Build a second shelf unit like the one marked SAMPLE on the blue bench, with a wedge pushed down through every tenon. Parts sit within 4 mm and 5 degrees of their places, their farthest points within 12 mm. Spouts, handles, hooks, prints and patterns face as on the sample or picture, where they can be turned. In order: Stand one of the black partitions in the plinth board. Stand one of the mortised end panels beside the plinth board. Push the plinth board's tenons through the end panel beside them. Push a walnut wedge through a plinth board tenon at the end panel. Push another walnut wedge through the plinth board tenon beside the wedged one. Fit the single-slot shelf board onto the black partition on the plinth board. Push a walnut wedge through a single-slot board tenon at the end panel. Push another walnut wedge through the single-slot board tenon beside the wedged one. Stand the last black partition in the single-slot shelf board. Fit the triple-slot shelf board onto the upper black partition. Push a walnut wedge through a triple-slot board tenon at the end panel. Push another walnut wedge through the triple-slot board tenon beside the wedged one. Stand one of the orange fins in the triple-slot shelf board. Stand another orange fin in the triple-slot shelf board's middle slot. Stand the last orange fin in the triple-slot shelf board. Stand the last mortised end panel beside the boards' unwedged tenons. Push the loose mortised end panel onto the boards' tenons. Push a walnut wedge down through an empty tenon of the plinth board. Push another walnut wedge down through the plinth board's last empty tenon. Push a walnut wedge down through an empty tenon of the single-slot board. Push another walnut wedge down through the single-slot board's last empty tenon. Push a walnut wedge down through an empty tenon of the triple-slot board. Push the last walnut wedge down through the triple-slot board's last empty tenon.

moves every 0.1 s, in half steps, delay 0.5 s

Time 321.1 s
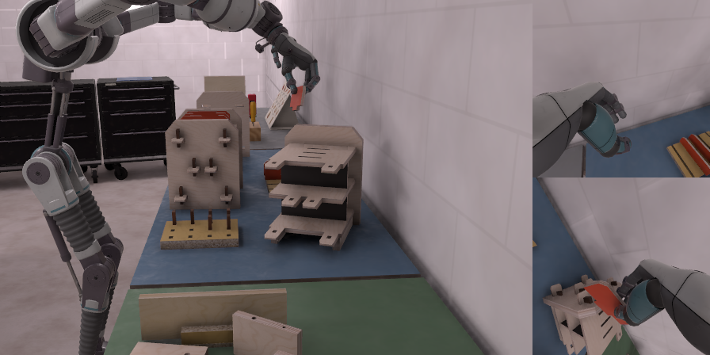C515 R524542655497577437597517516004t521545653i534569655m509570654e420466608 L519535846504588453400500493042t521473653i534411654m509411654e380475897

R504514430500460506500
R504516430500460504500
R503520432500460506500
R503524432500460506500
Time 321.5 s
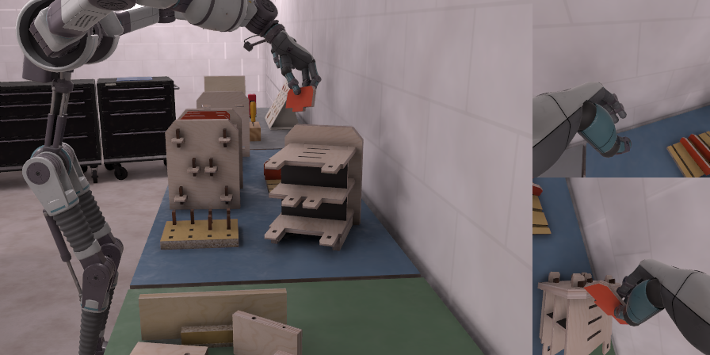C515 R525541641512578438588520543004t521545653i533569655m509570654e407470595 L519534846504588453400501493042t521473653i534411654m509411654e379475897

R505526434500460506500
R503532434500462506500e479520485
R505534436500462506500e488516491
R505534440500464504500
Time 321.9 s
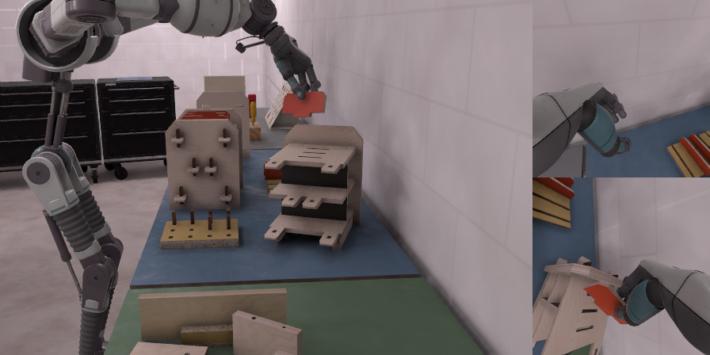C515 R526543627525578443572524565004t521545653i533569655m509570654e397478586 L519534846504588453400501493042t521473653i534411654m509411654e379474897

R504536454500470504500
R502546470498482504500
R501546486498490502500
R500538496
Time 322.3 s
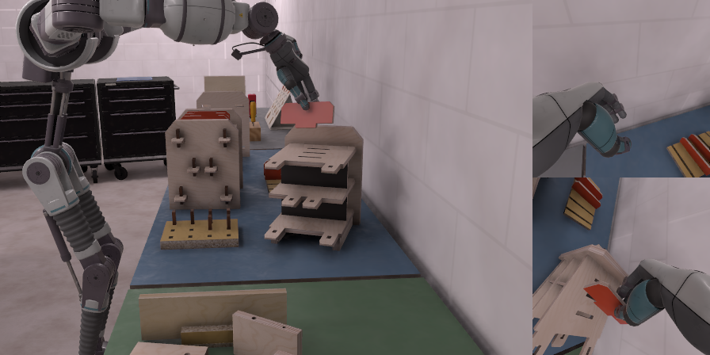C515 R527549614537580452551526582004t521545653i533569655m509570654e392484582 L519534846504588453400501493042t521473653i534411654m509411654e379474897

R500524500
hold
hold
hold
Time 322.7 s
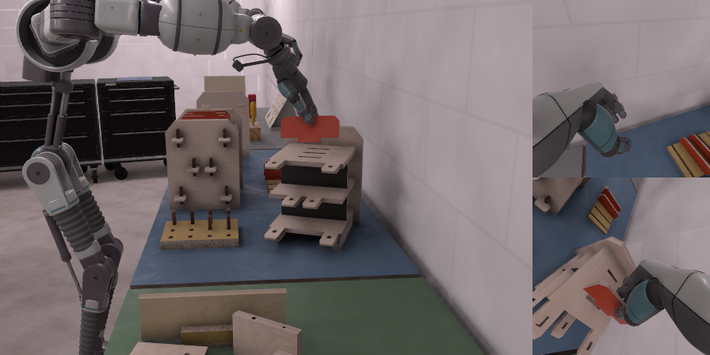C515 R528557605543581461532527591004t521545653i533569655m509570654e391488581 L519534846504588453400501493042t521473653i534411654m509411654e380474897

hold
R500506502502502500500
R500512502506502498500
R500514500506502498500
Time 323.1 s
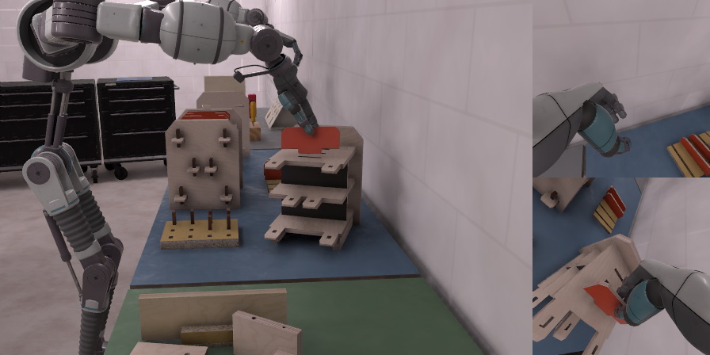C515 R528562604544581461531527591004t521545653i533569655m509570654e392490581 L519534846504588453400501493042t521473653i534411654m509411654e379474897

R502510500506502498500
R502508506
R502506508
R502502506502500498500
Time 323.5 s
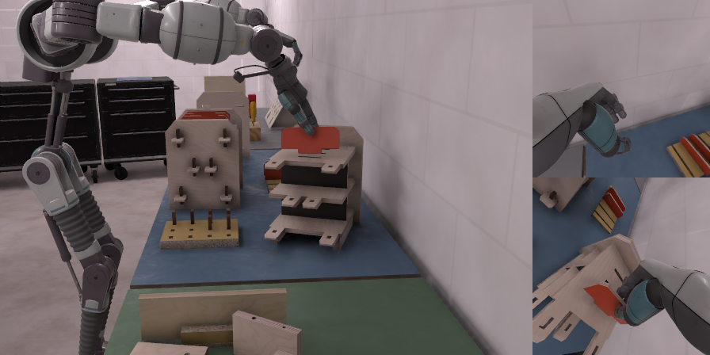C515 R528563605544581461531527591004t521545653i533569655m509570654e392490581 L519534846504588453400501493042t521473653i534411654m509411654e379474897

R500500502506500496500
R494500492516500495500
R491500484524498493500
R491500480526498491500
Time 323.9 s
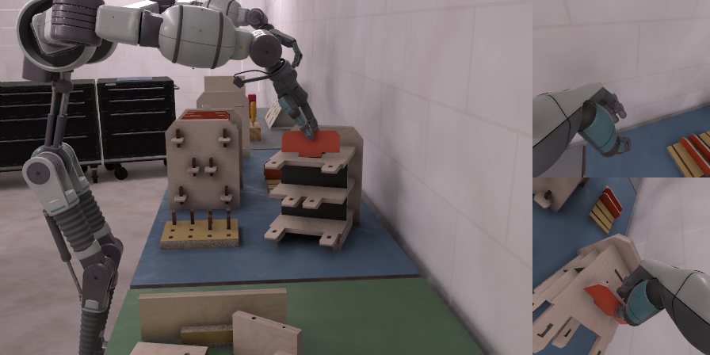C515 R529565605544582464533523592004t521545653i533569655m509570654e392491581 L519534846504588453400501493042t521473653i534411654m509411654e379474897

R493500482524498493500e477516489
R495500488518500495500e488506493
R498500494512500499500e494504498
R502500496508500500500
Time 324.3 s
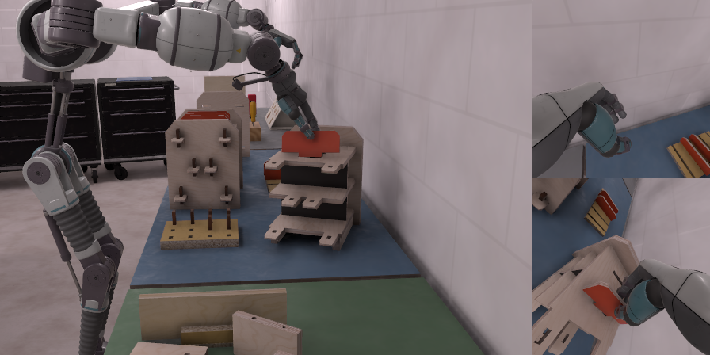C515 R528565605546583470533516593004t521545653i533568655m509571655e390492580 L519534846504588453400500493042t521473653i534411654m509411654e379474897

R502502494506498504500
R502504494504500504500t503512496m499493497
R504502494504500504500
R502502496504500504500
